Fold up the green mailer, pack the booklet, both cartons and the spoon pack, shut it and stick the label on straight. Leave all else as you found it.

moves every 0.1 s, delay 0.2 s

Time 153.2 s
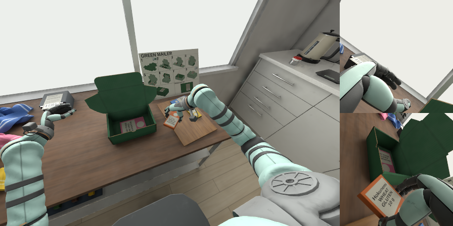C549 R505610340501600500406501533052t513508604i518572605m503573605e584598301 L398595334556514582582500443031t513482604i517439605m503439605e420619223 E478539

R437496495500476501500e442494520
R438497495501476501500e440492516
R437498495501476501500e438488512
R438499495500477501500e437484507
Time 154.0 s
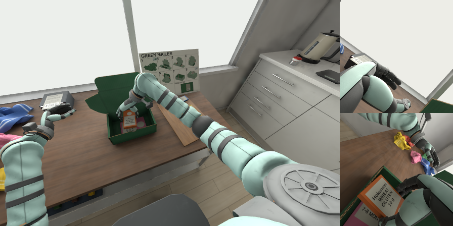C549 R451612337501600499407500463052t513508604i518572605m503573605e534586312 L398596334556514582582500443031t513482604i517439605m503439605e421620223 E478539

R496535503
R500536501
R501529500
R500519499
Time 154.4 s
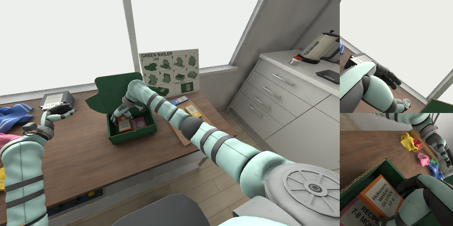C549 R448627338500600499408500461052t513508604i518572605m503573605e528589309 L398595334556514582582500443031t513482604i517439605m503439605e420619223 E478539

R501510499
hold
hold
hold
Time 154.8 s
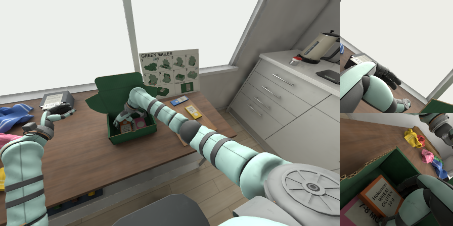C549 R448631339500600500408500461052t513508604i518572605m503573605e527590307 L398595334556514582582500443031t513482604i517439605m503439605e420619223 E478539

hold
hold
R502498499
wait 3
R501499499t500509500i500495500m500497500
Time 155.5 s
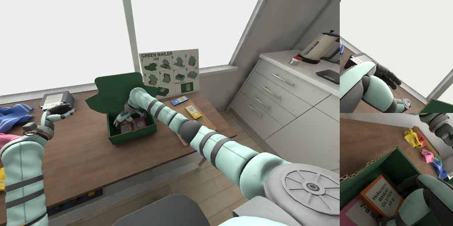C549 R448631339500600500408500461052t513508604i518572605m503573605e528590307 L398595334556514582582500443031t513482604i517439605m503439605e420619223 E478539

R501500499t499500500i500499500m500499500
R502499499t500499500i500501500m500501500
R502496499t500499500i500502500m500502500
R501490499t500499500i500502500m500503500
R501482499t500498500i500503500m500503500
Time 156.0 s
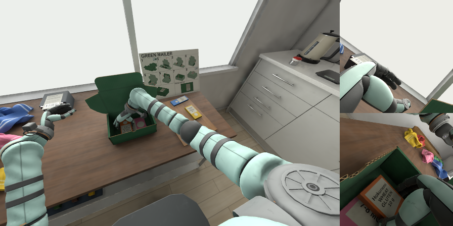C549 R449632339500600500408500461055t513505605i518574605m503574605e528590307 L398596334556514582582500443031t513482604i517439605m503439605e420619223 E478539

R501471499t500491500i500508500m500508500
R501464499t500489500i500509500m500509500
R501474499t500492500m500506500
R502490499
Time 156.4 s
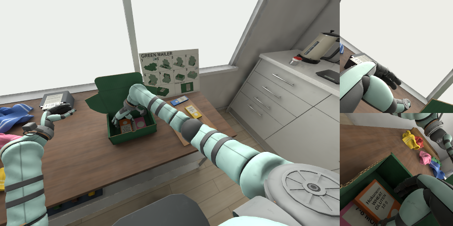C549 R448622338500600500408500461067t513500605i518580605m503580605e529587310 L398595334556514582582500443031t513482604i517439605m503439605e420619223 E478539

hold
hold
R504482493t500497499i500502500m500503500
R509468488500502500500
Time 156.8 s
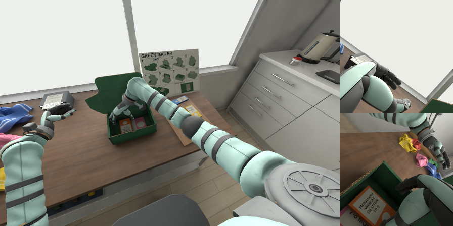C549 R449618338500600500408500461077t513495605i518585605m503584605e529587310 L398596334556514582582500443031t513482604i517439605m503439605e420619223 E478539

R526477497500516500500
R542491509500531500500t500499500e546520500
R550498515499537501500e550522496
R551499516499538500500e548517494
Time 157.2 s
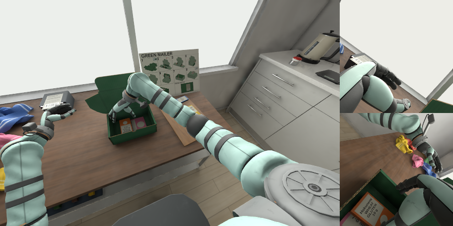C549 R459609338500600501401500485080t513492604i518587605m503586605e542591312 L398596334556514582582500443031t513482604i517439605m503439605e421619223 E478539

R550499516500538500500e544512493
R549499516500537500500e540509491
R549499515500538500500e534507490
R548499515500538499500e529505491
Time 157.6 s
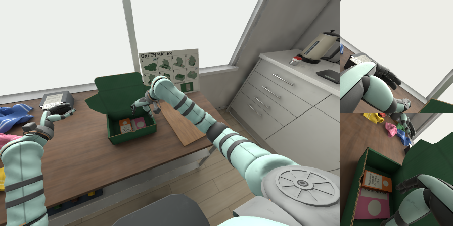C549 R478610345499600500406499535080t513492604i518587605m503587605e562597309 L398595334556514582582500443031t513482604i517439605m503439605e420619223 E478539

R546501516499538499500e523504491
R544502517500538500500e517504492
R542502516500538499500e512504492
R541503516500538499500e506505494
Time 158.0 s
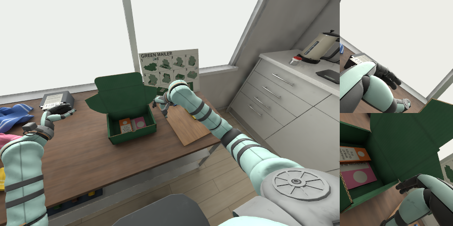C549 R501610353499600500447500585080t513492604i518587605m503587605e574599305 L398595334556514582582500443031t513482604i517439605m503439605e420619223 E478539

R539504516500538499500
R538506516500539499500
R538505516500539499500
R537505516500538499500
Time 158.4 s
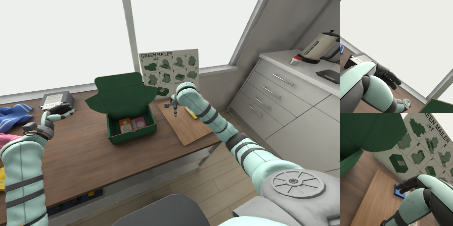C549 R516612360499600499495500600080t513492604i518587605m503587605e575602302 L398595334556514582582500443031t513482604i517439605m503439605e420619223 E478539

R537505516500538499500
R537505515500538498500
R537506515500538498500
R534508514500536499500
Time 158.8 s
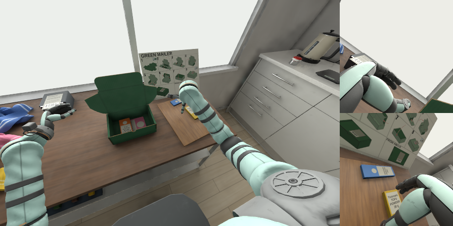C549 R535615368499600500557501582080t513492604i518587605m503587605e567606300 L398595334556514582582500443031t513482604i517439605m503439605e420619223 E478539

R524518510500526499500e493497504
R513526505501514498500
R507518501501506499500
R502505499
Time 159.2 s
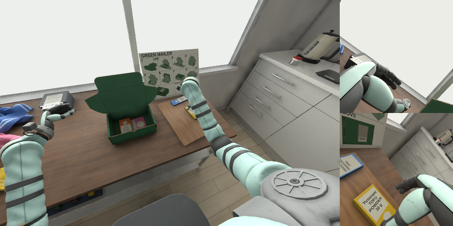C549 R546622373499600500584501555080t513492604i518587605m503587605e563606301 L398595334556514582582500443031t513482604i517439605m503439605e420619223 E478539

R500499499500500500500
hold
R500500499t500503500i500498500m500497500
R500509499500499500500t500508500i500493500m500492500
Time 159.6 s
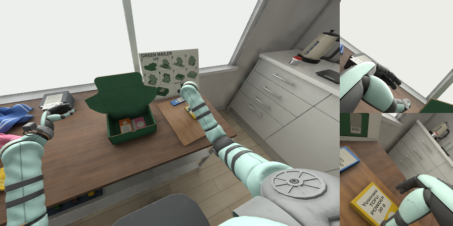C549 R547625373500600500585500552080t513492604i518587605m503587605e564606300 L398595334556514582582500443031t513482604i517439605m503439605e420619223 E478539

R500518498t500513500i500489500m500488500
R500516498t500512500i500489500m500488500
R500509499t500512500i500489500m500488500
R500503499t500503500i500499500m500499500
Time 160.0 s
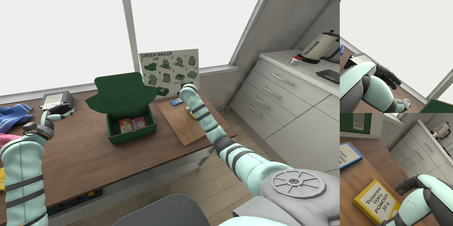C549 R546631373500600500585500553063t513502604i518577605m503577605e566606299 L398595334556514582582500443031t513482604i517439605m503439605e420619223 E478539

Rt500508500i500497500m500499500
Rt501515499i500493500m500497499
Rt501517499i500490500m500495499
hold
Rt501518498i500488499m500493499
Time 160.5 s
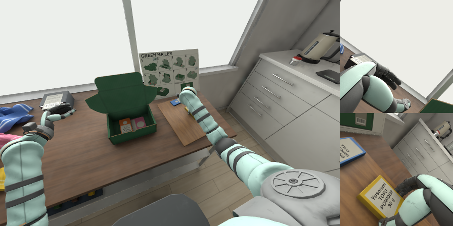C549 R546632373500600500585500553052t513507604i518572605m503573605e566606299 L398595334556514582582500443031t513482604i517439605m503439605e420619223 E478539

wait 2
R500490499
R500479499500499500500
R498468498500498500500e492496506
R494463496500494500500
R483470491500484500500
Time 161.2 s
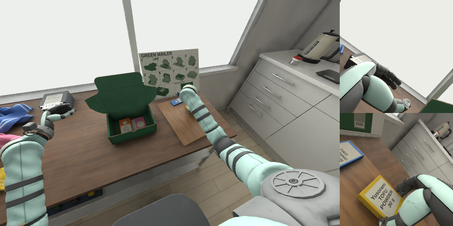C549 R546627373500600500584500554052t513507604i518572605m503573605e564606300 L398595334556514582582500443031t513482604i517439605m503439605e420619223 E478539

R471481486500474499500
R465488484500468499500e517497500
R464491483500465500500
R463493482499464501500
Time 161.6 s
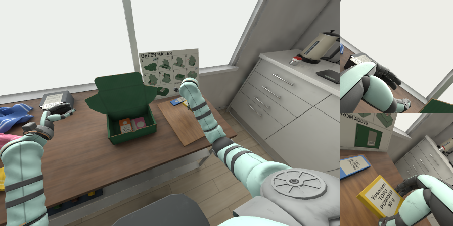C549 R537616369500600501565499576052t513507604i518572605m503573605e566606300 L398595334556514582582500443031t513482604i517439605m503439605e420619223 E478539

R462493482499465501500
R462492482499465500500
R463492482499464500500
R464493483499464501500
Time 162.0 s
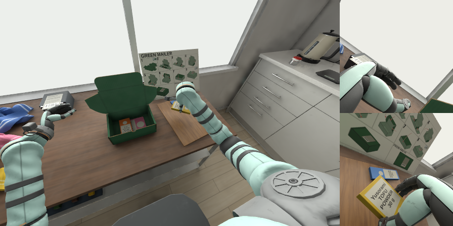C549 R520613361501600500517499599052t513507604i518572605m503573605e572603302 L398595334556514582582500443031t513482604i517439605m503439605e420619223 E478539

R464493484500464501500
R466494485500464501500
R467496486499464501500
R469496489499464501500
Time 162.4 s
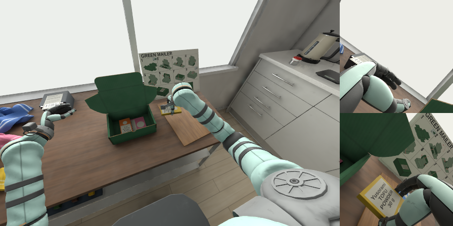C549 R502610354501600501457500590052t513507604i518572605m503573605e573599305 L398595334556514582582500443031t513482604i517439605m503439605e420619223 E478539

R470497490499464501500
R471498492499465501500
R472498492500465501500
R472498492500464501500
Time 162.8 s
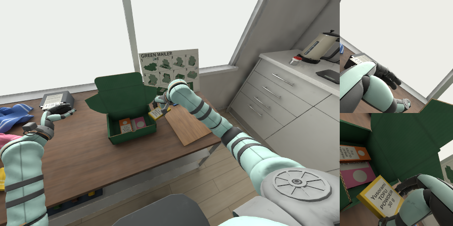C549 R491610350501600500420501560052t513507604i518572605m503573605e568596309 L398595334556514582582500443031t513482604i517439605m503439605e420619223 E478539

R473499492499464501500e473493509
R473499492499465501500e468492508
R473499493500465501500
R474500493500467501500
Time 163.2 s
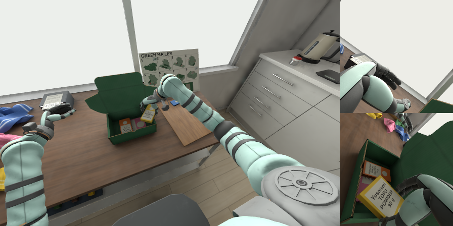C549 R477610346500600500400500503052t513507604i518572605m503573605e558592313 L398595334556514582582500443031t513482604i517439605m503439605e420619223 E478539

R477505495500472500500
R484516500501482500500
R492528504501492500500
R498534503
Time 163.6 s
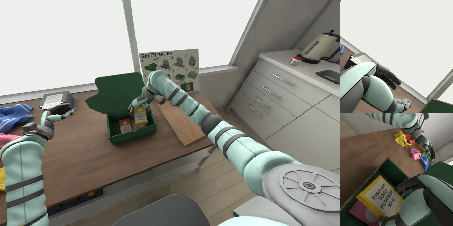C549 R467612344500600500407500464052t513507604i518572605m503573605e544588315 L398596334556514582582500443031t513482604i517439605m503439605e420619223 E478539

R500534501
R501528500
R501519499
R501509499
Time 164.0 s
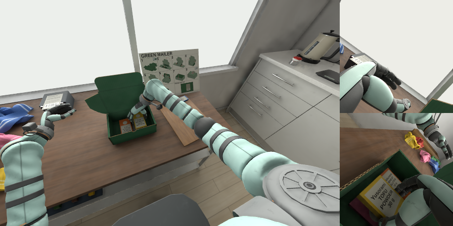C549 R466629346500600500408500461052t513507604i518572605m503573605e541592311 L398595334556514582582500443031t513482604i517439605m503439605e420619223 E478539

hold
hold
R501499499t500513499i499492500m501495500
R501500499t500504500i500497500m500498500
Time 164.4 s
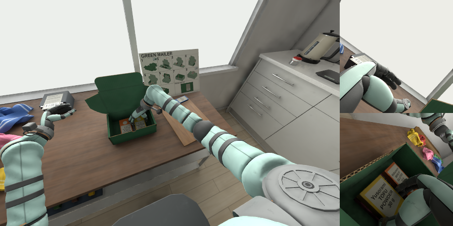C549 R466631346500600500408500461052t513507604i518572605m504573605e541593310 L398595334556514582582500443031t513482604i517439605m503439605e420619223 E478539

R501499499t500499500i500501500m500501500
R501497499t500499500i500501500m500501500
R501491499t500499500i500502500m500502500
R501483499t500498500i500502500m500503500
R501470499t500494500i500506500m500506500
R501460498t500493500i500506500m500506500
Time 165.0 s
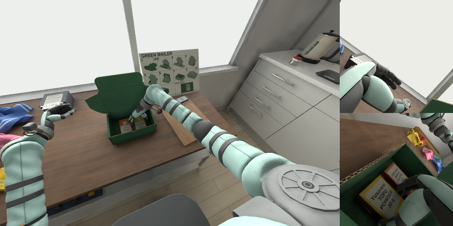C549 R466628346500600500408500461057t513505604i518575605m503575605e542592311 L398596334556514582582500443031t513482604i517439605m503439605e420619223 E478539

R503458492t500495500i500504500m500503500
R510462489499501500500e510493506
R529477499499508500500
R547492511500516500500
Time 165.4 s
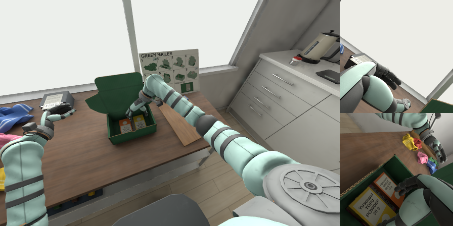C549 R467613344500600501408501461069t513499604i518580605m503580605e545588315 L398596334556514582582500443031t513482604i517439605m503439605e420619223 E478539

R555498516500520501500
R556499518499521501500
R553501521499521500500e539505490
R548501524499522499500e532504490
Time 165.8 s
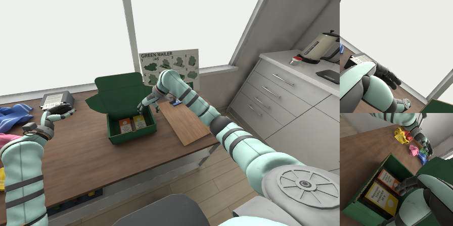C549 R487609349499600501401499485069t513498604i518580605m503580605e566591313 L398595334556514582582500443031t513482604i517439605m503439605e420619223 E478539

R543502529500523499500e524501493
R538504534500525499500
R532505540500526500500
R528506545500527500500
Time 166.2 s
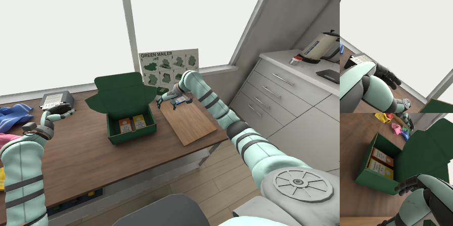C549 R507610361500600500402500520069t513498604i518580605m503580605e578591309 L398595334556514582582500443031t513482604i517439605m503439605e420619223 E478539

R524508549501528499500
R521508551501529499500
R520508551501529499500
R519510547502526499500
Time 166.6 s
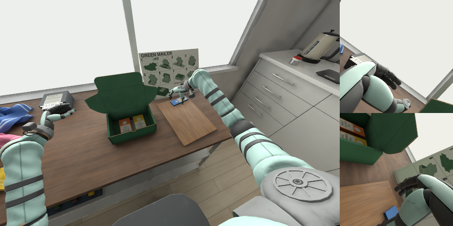C549 R519614382500600499419500558069t513498604i518580605m503580605e576588312 L398595334556514582582500443031t513482604i517439605m503439605e420619223 E478539

R513520531502518499500
R506527515502510500500
R502519505
R500506500501501499500
